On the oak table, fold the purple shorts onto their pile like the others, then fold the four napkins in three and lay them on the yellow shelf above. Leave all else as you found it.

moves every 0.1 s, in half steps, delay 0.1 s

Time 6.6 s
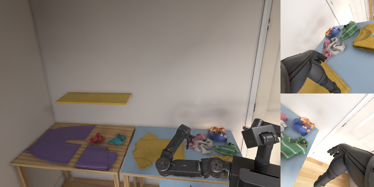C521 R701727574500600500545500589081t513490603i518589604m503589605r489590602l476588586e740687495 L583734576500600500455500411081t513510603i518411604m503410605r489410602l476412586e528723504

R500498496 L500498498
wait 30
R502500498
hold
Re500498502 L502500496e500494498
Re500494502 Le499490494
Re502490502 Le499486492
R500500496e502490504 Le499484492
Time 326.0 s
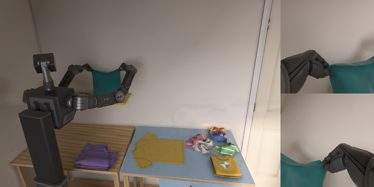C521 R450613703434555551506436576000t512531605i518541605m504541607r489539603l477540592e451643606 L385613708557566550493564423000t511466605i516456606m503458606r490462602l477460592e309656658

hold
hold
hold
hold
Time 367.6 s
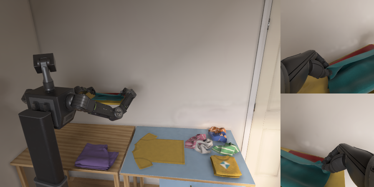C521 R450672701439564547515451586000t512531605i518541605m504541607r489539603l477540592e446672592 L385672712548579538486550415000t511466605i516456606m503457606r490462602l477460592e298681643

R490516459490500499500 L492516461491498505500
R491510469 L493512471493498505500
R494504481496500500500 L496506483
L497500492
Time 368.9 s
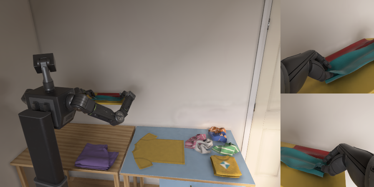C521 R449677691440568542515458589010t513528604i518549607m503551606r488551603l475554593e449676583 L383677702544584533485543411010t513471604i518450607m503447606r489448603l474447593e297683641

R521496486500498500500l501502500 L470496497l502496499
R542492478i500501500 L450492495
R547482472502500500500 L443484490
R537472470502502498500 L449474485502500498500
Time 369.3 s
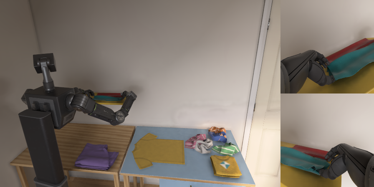C521 R453676689439567542515458589033t513516604i517562605m503562605r489562603l477564592e450675583 L379676702544584533485543411034t513484604i518438605m503438605r490438602l477436591e293683640

R523462470505502494500 L464466480504502498500
R511456469505504492500 L476460478506500499500
R501458470507504491500 L484460474506500499500
R495460467507504491500 L491460471508500499500
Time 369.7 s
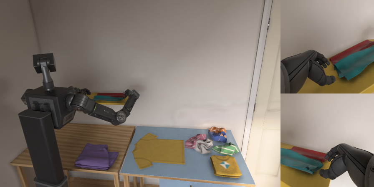C521 R458672685441568544515456589033t513516604i517562605m503562605r489562603l477564592e453674579 L373672699544583534485544412034t513484605i518438605m503438605r490438602l477436591e287683639

R491460467507504491500 L491462467508500499500e493494505
R489462465507504491500e516496463 L491464465508500499500
R488464463507504491500 L494466463508500499500
R488466463509504491500 L494468461508500499500
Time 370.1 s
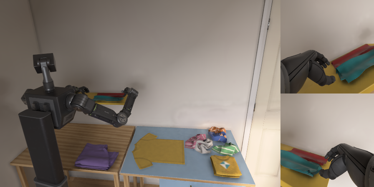C521 R458664679447569549515451586033t513516604i517562605m503562605r489562603l477564592e456674573 L371664694545581538485549414034t513484605i518438605m503438605r490438602l477436591e286682640

R486470462507504491500 L496470461510500499500
R485472464507504491500 L498472462508500499500
R485478470505504490500 L497480470506500499500
R488484477505502494500 L498486478504500498500
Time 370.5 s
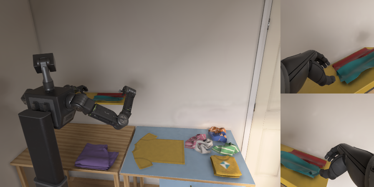C521 R456659674452570553514447583033t513516604i517562605m503562605r489562603l477564592e458674565 L370659688545578542486553417034t513484605i518438605m503438605r490438602l477436591e286683640

L497492486
R495496493502500498500
R496498498
hold
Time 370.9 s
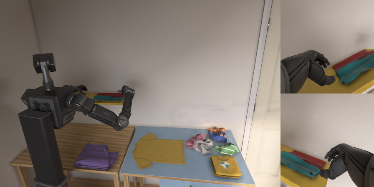C521 R455657670455570555514444582033t513516604i517562605m503562605r489562603l477564592e459674562 L370657685546577544486555418034t513484605i518438605m503438605r490438602l477436591e287683639

hold
R494498483500498502500 L495502485500508500500
R491500467498494504500 L493506469500514502500
R483502446495490508500 L489514451498522504500
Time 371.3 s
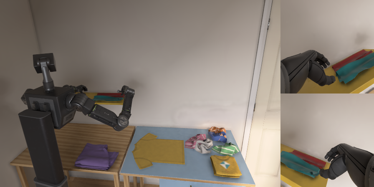C521 R455657669455570555514444582033t513516604i517562605m503562605r489562603l477564592e459674562 L371657684547577543484555418034t513484605i518438605m503438605r490438602l477436591e286683639

R476506433495486510500 L486520438496530504500
R469508427495484512500 L486526436494534503500
R467510428495482512500 L488530441493536505500
R463514432495482512500 L489534449493536505500
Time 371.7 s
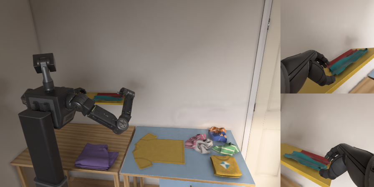C521 R451658657447569550510447584033t513516604i517562605m503562605r489562603l477564592e459675553 L369661673551579533469553421034t513484605i518438605m503438605r490438602l477436591e278684636

R460518438495482512500 L490538455493536505500
R454522441495482512500 L492542461493536505500e435476490
R449524445495482512500 L492548463493536505500
R443528450495482512500 L493554465493538505500
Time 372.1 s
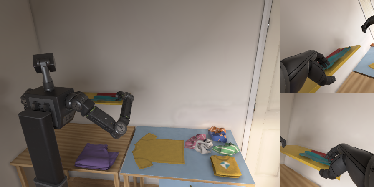C521 R445661648439567543506450586033t513516604i517562605m503562605r489562603l477564592e456677544 L368667666554582521453550427034t513484605i518438605m503438605r490438602l477436591e268681633

R438532454495482512500 L493556469494536503500
R434538459493482513500 L492560475494536503500
R431540463493482511500 L494562479494534503500
R438534472495486510500 L495556487496530504500
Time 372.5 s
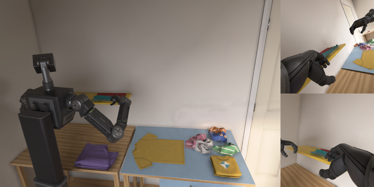C521 R434667639430563534500453588033t513516604i517562605m503562605r489562603l477564592e452681538 L368677660554584506436546438034t513484605i518438605m503438605r490438602l477436591e258677631

R452526479497488508500 L497544494496522504500
R471516487 L498528496498514502500
L498512498
hold
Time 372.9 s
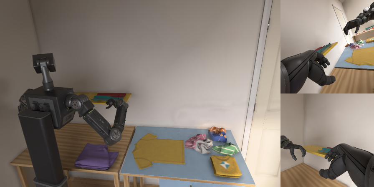C521 R425672635425560527496455589033t513516604i517562605m503562605r489562603l477564592e448684535 L367686658553585495426543448034t513484605i518438605m503438605r490438602l477436591e255673631

hold
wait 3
R500500500
hold
hold
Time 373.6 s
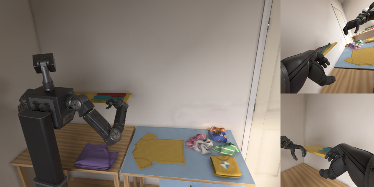C521 R425672635425560527496455589033t513516604i517562605m503562605r489562603l477564592e447684535 L367686658553585495426543448034t513484605i518438605m503438605r490438602l477436591e254672631

hold
hold
B495497500
B485492500
B475486500
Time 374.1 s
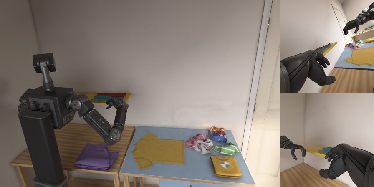C521 R425672635425560527496455589033t513516604i517562605m503562605r489562603l477564592e448684534 L367686658553585495426543448034t513484605i518438605m503438605r490438602l477436591e255672631

L502494484 B465480500
B457475501
B451472501
B447470500
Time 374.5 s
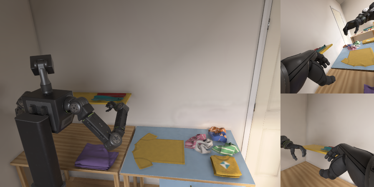C521 R427672618425560527496455589033t513516604i517562605m503562605r489562603l477564592e450684518 L369686641553585495426543448034t513484605i518438605m503438605r490438602l477436591e257672614

B444468500
B443468501
B445469501
B449471500
